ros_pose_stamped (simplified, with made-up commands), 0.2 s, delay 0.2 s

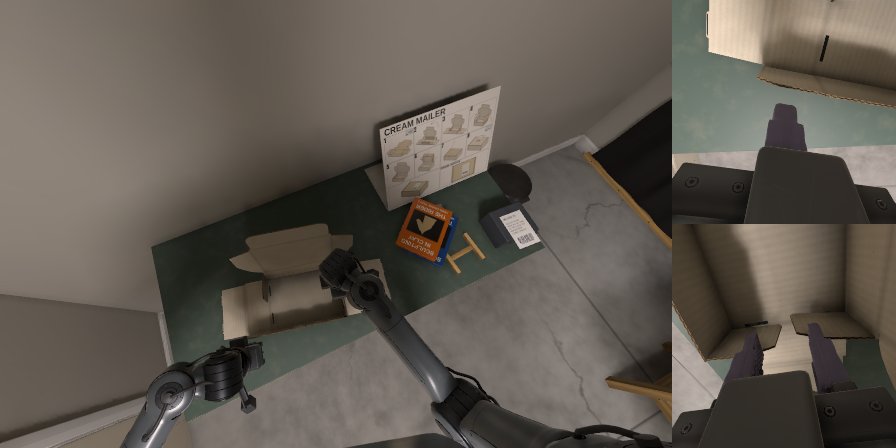R 344 -31 80, -3 0 -100, 100 7 -3, 47. L 212 216 96, 18 1 -98, 6 -100 0, 0. Base. Head -8 68. Camera 216 -8 884, 37 -5 -93, -14 -99 0
right_pose: {position: {x: 0.3438, y: -0.0306, z: 0.0796}, orientation: {x: -0.682, y: -0.731, z: 0.009, w: 0.013}}
right_gripper: {position: 0.0469}
left_pose: {position: {x: 0.2117, y: 0.2156, z: 0.0962}, orientation: {x: -0.995, y: -0.032, z: -0.090, w: 0.001}}
left_gripper: {position: 0.0000}
base: {forward: 0.0000, left: 0.0000, turn_left: 0.000}
head: {pan: -0.140, tilt: 1.187}

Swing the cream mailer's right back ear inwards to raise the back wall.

right_pose: {position: {x: 0.3433, y: -0.0350, z: 0.0667}, orientation: {x: -0.686, y: -0.727, z: 0.021, w: 0.019}}
right_gripper: {position: 0.0389}
left_pose: {position: {x: 0.2121, y: 0.2157, z: 0.0961}, orientation: {x: -0.995, y: -0.032, z: -0.090, w: 0.001}}
base: {forward: -0.0001, left: 0.0000, turn_left: 0.000}
